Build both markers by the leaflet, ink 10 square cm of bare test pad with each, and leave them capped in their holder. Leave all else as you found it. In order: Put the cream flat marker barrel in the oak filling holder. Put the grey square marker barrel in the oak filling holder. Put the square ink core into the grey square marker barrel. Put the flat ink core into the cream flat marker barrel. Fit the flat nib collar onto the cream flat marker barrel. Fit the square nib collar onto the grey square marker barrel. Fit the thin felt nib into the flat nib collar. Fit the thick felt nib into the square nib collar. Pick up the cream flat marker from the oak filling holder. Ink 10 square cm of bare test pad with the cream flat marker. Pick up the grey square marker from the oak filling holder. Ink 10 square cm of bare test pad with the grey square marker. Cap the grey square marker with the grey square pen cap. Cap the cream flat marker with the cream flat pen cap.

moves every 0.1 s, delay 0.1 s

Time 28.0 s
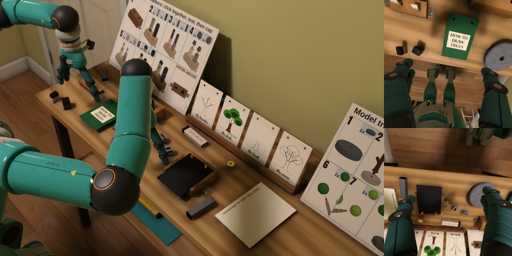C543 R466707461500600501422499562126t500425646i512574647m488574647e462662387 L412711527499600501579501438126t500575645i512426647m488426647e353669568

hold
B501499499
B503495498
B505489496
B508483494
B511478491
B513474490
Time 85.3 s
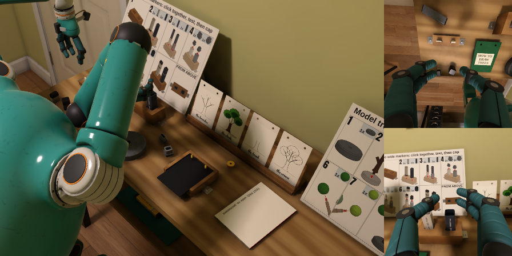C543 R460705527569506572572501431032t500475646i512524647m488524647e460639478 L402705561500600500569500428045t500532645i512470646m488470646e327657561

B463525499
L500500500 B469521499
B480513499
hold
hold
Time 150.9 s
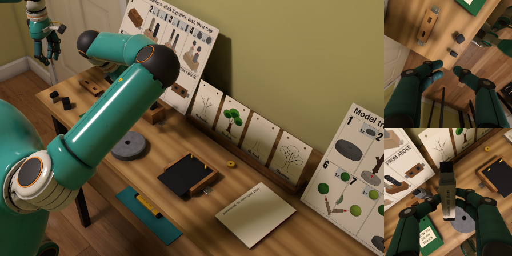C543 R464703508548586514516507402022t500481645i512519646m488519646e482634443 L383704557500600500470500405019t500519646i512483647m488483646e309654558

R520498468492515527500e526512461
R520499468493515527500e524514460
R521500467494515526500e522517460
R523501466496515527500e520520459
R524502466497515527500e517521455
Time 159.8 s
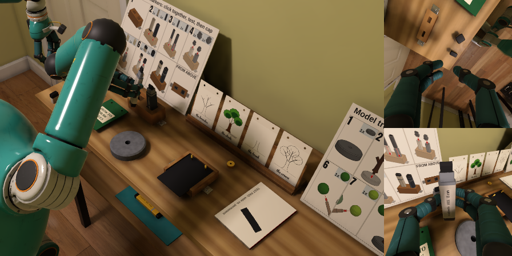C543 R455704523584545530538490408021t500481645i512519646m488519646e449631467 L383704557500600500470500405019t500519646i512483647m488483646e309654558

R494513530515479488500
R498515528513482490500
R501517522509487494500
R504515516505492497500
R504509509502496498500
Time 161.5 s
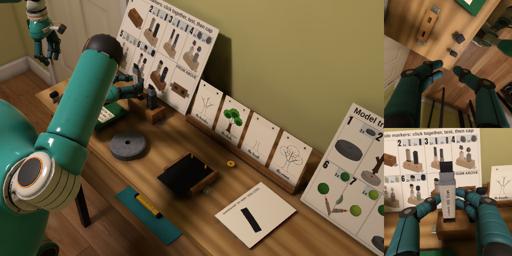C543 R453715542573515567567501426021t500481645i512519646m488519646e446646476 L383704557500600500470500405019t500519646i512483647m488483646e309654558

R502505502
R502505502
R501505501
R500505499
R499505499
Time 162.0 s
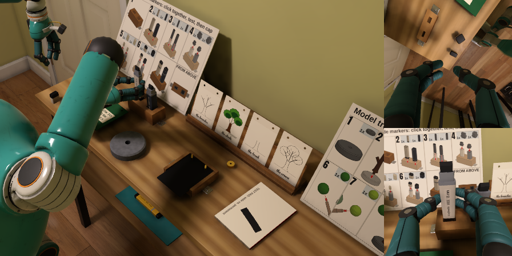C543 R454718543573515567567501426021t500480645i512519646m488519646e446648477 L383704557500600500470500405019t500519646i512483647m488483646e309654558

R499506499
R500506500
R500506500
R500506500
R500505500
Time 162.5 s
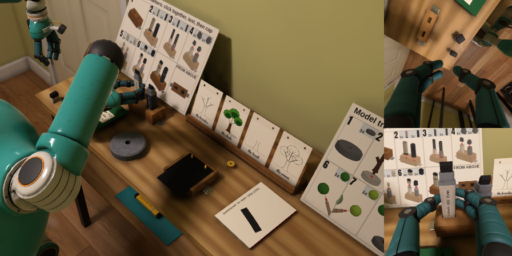C543 R454721543573515567567501426021t500480645i512519646m488519646e446651478 L383704557500600500470500405019t500519646i512483647m488483646e309654558

R500505500
R500506500
R500506500
R499506500499500500500
R499506499
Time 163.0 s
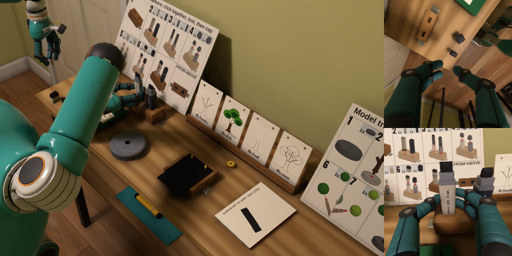C543 R454724543573515567567501426021t500480645i512519646m488519646e446653479 L383704557500600500470500405019t500519646i512483647m488483646e309654558

R500506499
R500506500
R500504500
hold
hold
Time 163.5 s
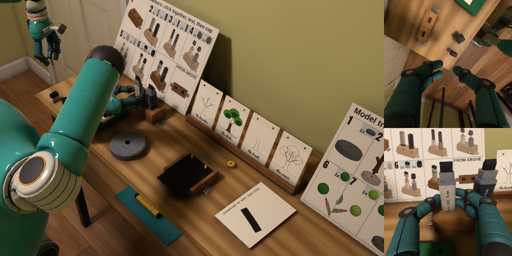C543 R454727543573516567567500426021t500480645i512519646m488519646e445656480 L383704557500600500470500405019t500519646i512483647m488483646e309654558

Rt500521492i500483494m500482493
Rt500506498i500495498m500495498
Rt500499500i500501500m500501500
Rt500498500i500502500m500502500
Ri500502500m500502500
hold
R499500499t500496500i500504500m500504500
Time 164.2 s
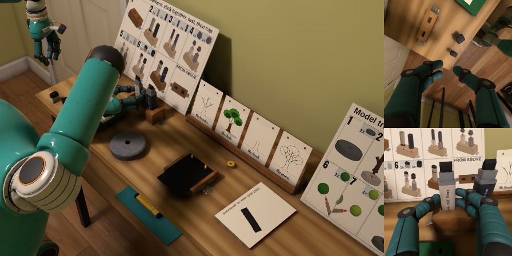C543 R454727543573516566567500426027t500478645i512522646m488522646e445656480 L383704557500600500470500405019t500519646i512483647m488483646e309654558

R497499497t500494500i500505500m500505500
R494498494
R489496491
R487493486e492493500
R490491480m500501500e494489498
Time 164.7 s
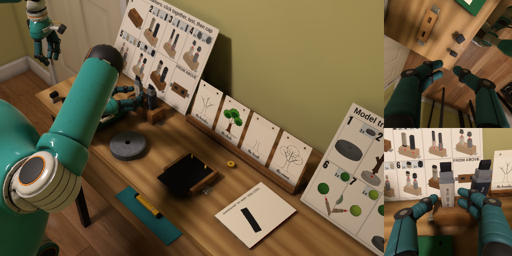C543 R451726540573516566567500426038t500472645i512527646m488526646e445655480 L383704557500600500470500405019t500519646i512483647m488483646e309654558

R498491474501499499500
R511496470501498499500
R521502470
R521507480501499500500
R516508492
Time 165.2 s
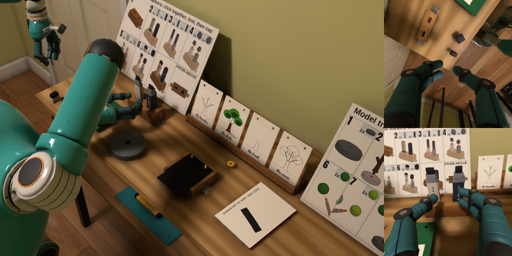C543 R454724525572515568569500428038t500472645i512527646m488527646e449650477 L383704557500600500470500405019t500519646i512483647m488483646e309654558

R509505498
hold
hold
hold
hold
R503500504
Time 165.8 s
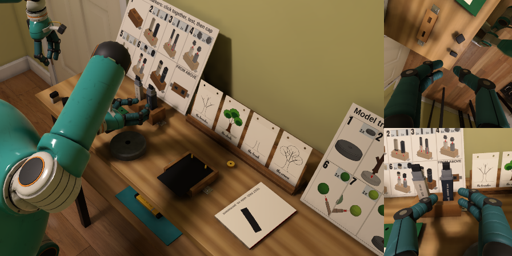C543 R457725524571514569569501428038t500472645i512527646m488527646e450651477 L383704557500600500470500405019t500519646i512483647m488483646e309654558

R507501508499499500500
R510502510
R511502511
R511502510
R510502509t500503500i500497500m500496500
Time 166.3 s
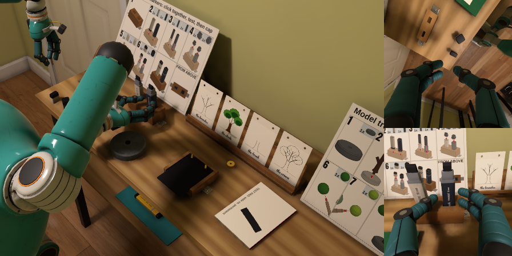C543 R462726529571514569570500428038t500472645i512527646m488527646e452651476 L383704557500600500470500405019t500519646i512483647m488483646e309654558

R507502507t500504500i500496500
R504501504t500504500m500496500
Rt500504500i500496500m500496500
Rt500504500i500496500m500496500
R500500500t500504500i500496500m500496500
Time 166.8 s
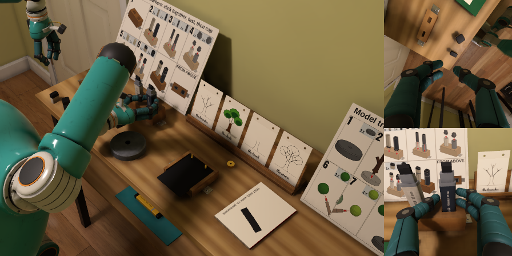C543 R464727531571515569570500429028t500477645i512522646m488522646e453651476 L383704557500600500470500405019t500519646i512483647m488483646e309654558

Rt500504500i500496500m500496500
Rt500499500i500496500m500499500
Rt500510497i500493498m500492498
Rt500522491i500484494m500484494
Rt500531484i500478490m500477490
R500499500m500477490
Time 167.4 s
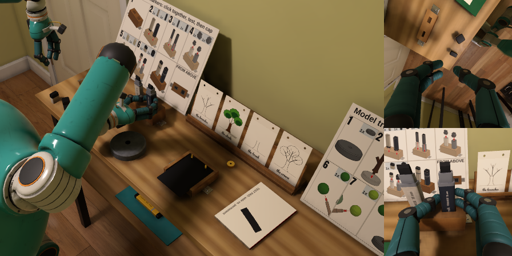C543 R465727531571515569570500429021t500480645i512519646m488519646e453651476 L383704557500600500470500405019t500519646i512483647m488483646e309654558

R500495500t500529485i500476490m500476490
R500489500500500499500e496490498
R500484500
R500480500
R500477500
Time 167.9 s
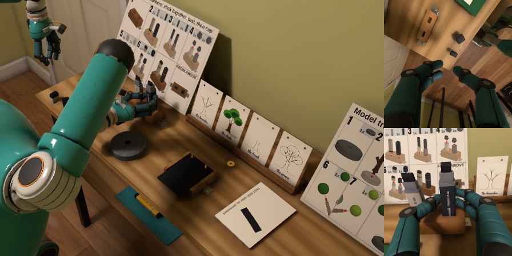C543 R464722531571514569570499429021t500481644i512519646m488519646e452647475 L383704557500600500470500405019t500519646i512483647m488483646e309654558

R501474499499500500500
R508476491492499499500e516474479
R516479482485497497500e532474468
R523487474478495495500e542480460
R527495470474494494500e547485453
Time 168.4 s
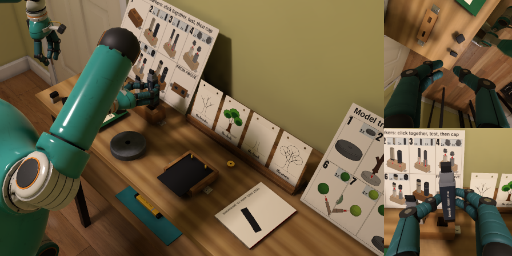C543 R469709526569523568572486432021t500481644i512519646m488519646e465633460 L383705557500600500470500405019t500519646i512483647m488483646e309654558

R529500468472494494500e545491451
R530502468471494494500e541496449
R530502468471494494500e536500449
R529503468471494494500e531503451
R529502468471493494500e526506453
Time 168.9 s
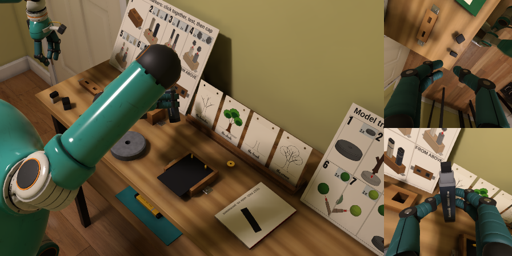C543 R485710508566549557575448458021t500481644i512519646m488519646e485631433 L383704557500600500470500405019t500519646i512483647m488483646e309654558

R529502469471493494500e522509458
R529502469471494494500e519512463
R529503469471493494500e516515468
R529503468471493493500e512513473
R529502468471493493500e508511479
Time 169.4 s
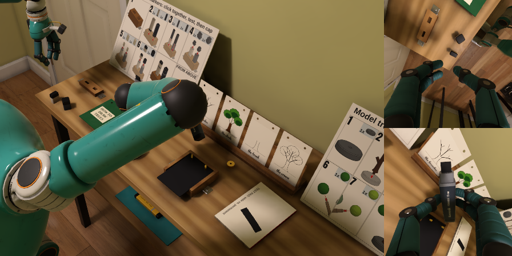C543 R499712492566566537571430497021t500481644i512519646m488519646e494636416 L383704557500600500470500405019t500519646i512483647m488483646e309654558

R529503468470494494500e504506486
R528503469471494494500e503504489
R528503470471493493500e504507491
R528503469471493494500
R528503469471494494500e504507495
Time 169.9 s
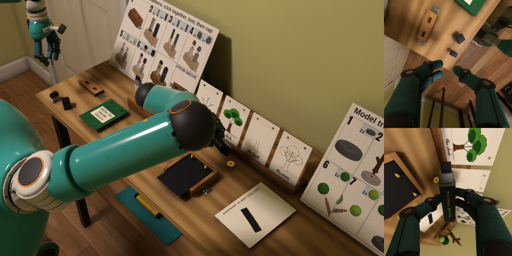C543 R514713475571569508560433543021t500481644i512519646m488519646e497640407 L383704557500600500470500405019t500519646i512483647m488483646e309654558

R529503469471494493500e505509495
R528504469471494493500
R528504468471494494500
R528504469472493494500
R527505469472493494500e505512494
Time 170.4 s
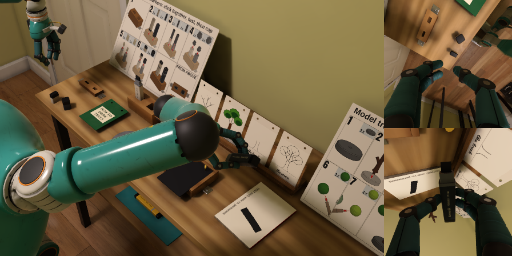C543 R530715457579558482547461579021t500481644i512519646m488519646e499644404 L383704557500600500470500405019t500519646i512483647m488483646e309654558

R525508471474494494500
R522512474477495495500
R516515482483497496500
R509516490490498498500
R504510496496499499500
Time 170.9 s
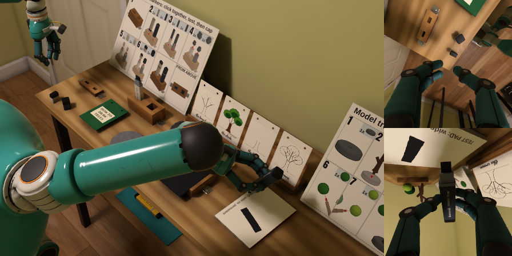C543 R543720442587539469536496593021t500481644i512519646m488519646e501649404 L383704557500600500470500405019t500519646i512483647m488483646e309654558

R501504498
hold
hold
hold
R499503500500498499500
R497506500501497499500
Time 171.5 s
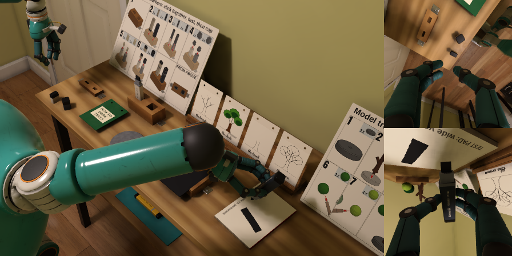C543 R544723441587537468535499594021t500481644i512519646m488519646e502651405 L383704557500600500470500405019t500519646i512483647m488483646e309654558

R496507500501498499500
R497507499501498499500
R499508500
R500508500t500528486i500476489m500475489
R500507500
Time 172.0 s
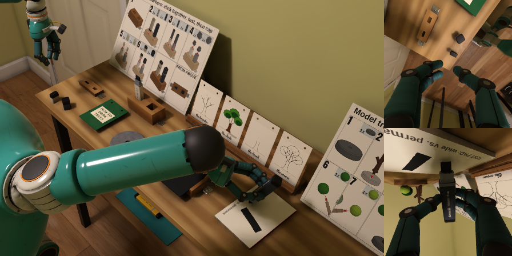C543 R543726441589536472531497595021t500481644i512519646m488519646e502653405 L383704557500600500470500405019t500519646i512483647m488483646e309654558

R500504499
R503502498
R508502497e501505494
R513502495e502507488
R517501493e502508485
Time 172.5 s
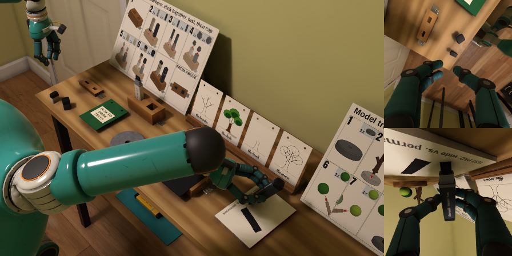C543 R544728441589536472531497595020t500481644i512519646m488519646e503654405 L383704557500600500470500405019t500519646i512483647m488483646e309654558

R519501492e501506485
R521501492e501508486
R521500492e501507486
R522500492
R521501493
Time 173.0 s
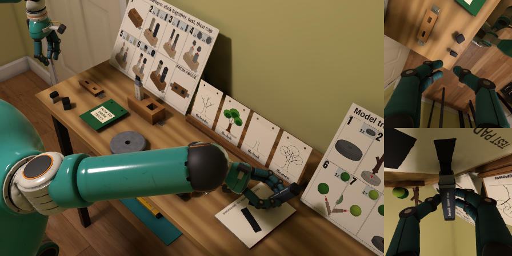C543 R554728437589536472531497595020t500481644i512519645m488519646e503658397 L383704557500600500470500404019t500519646i512483647m488483646e309654558

R519501493
R516501494e500506491
R513501495e500506491
R508500497e500503495
Re500501498
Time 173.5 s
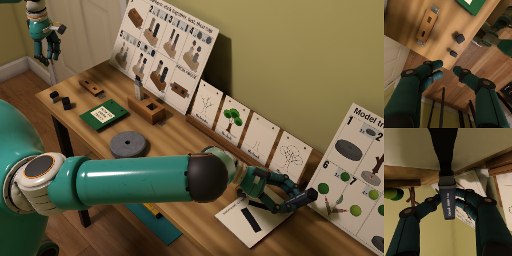C543 R564729434589537472531497595020t500481644i512519645m488519646e503660393 L383705557500600500470500405019t500519646i512483647m488483646e309654558

hold
R500501500499500499500
hold
hold
R500494500
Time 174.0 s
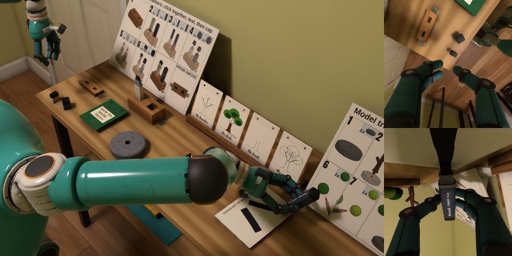C543 R565728433589536472531497595020t500481644i512519645m488519646e503660392 L383704557500600500470500405019t500519646i512483647m488483646e309654558

R499486501501500500500
R495477506506500498500
R490473513511500496500
R482480522519500494500
R477488528526501493500
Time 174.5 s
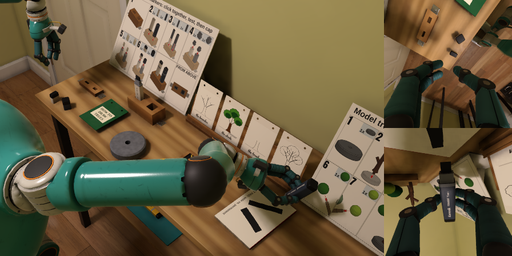C543 R561718437590536476531485594020t500481644i512519646m488519646e502657389 L383704557500600500470500405019t500519646i512483647m488483646e309654558

R474495532528501493500
R473498533529501493500
R472498533530500494500
R471498532530500496500e503503517
R470498532529499497500
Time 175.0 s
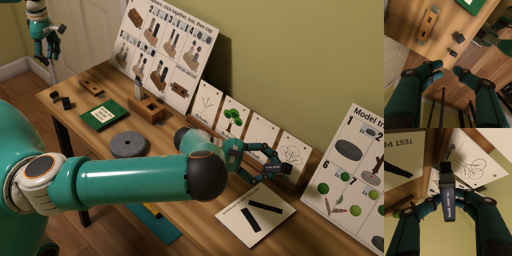C543 R549716453594533492528440575020t500481644i512519646m488519646e503659394 L383704557500600500470500405019t500519646i512483647m488483646e309654558

R470498533529499497500
R469498532530500499500
R468497532530499500500
R468497532530499501500e500506527
R467497533530498502500e497497533
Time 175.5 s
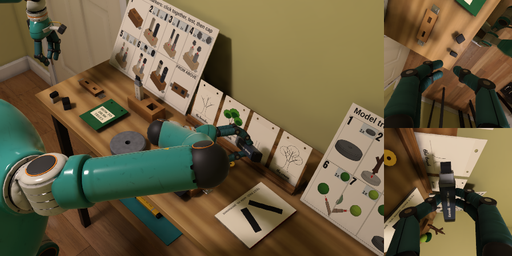C543 R530715473595529512525407527020t500481644i512519646m488519646e505663408 L383704557500600500470500405019t500519646i512483647m488483646e309654558

R466497533530498503500e494490537
R465497533529498505500e491489539
R464497532529498506500e489489539
R463496532529498507500e486488540
R463496531529497508500e483487539
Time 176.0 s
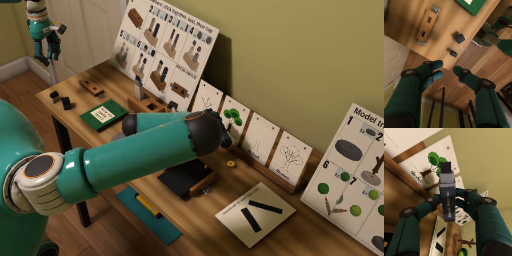C543 R513713489592525529531407480020t500481644i512519646m488519646e501659425 L383704557500600500470500405019t500519646i512483647m488483646e309654558

R463496531528497508500e481490539
R461496532528497510500e478492539
R460497532528497511500e476491538
R459497531527496512500e471489537
R458497531527495513500e469490535
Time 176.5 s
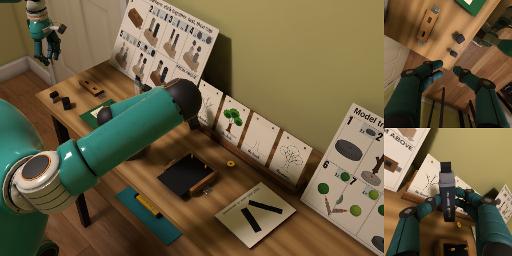C543 R492711507587520546547436440020t500481644i512519646m488519646e490654446 L383704557500600500470500405019t500519646i512483647m488483646e309654558

R458496530526495514500e469491531
R458497530525495515500t500527487i500476490m500474488e466491530
R462501529523495515500e467496527
R468504527520496513500e471499523
R481510522514497510500e476502518
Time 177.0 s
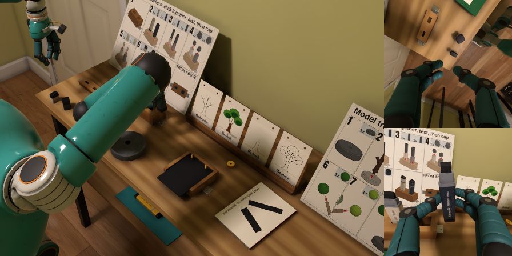C543 R469710523577516562564483425021t500481644i512519646m488519646e473649463 L383704557500600500470500405019t500519646i512483647m488483646e309654558

R492512516508498506500e484503512
R498508508e492502506
R500503502501499501500
hold
hold
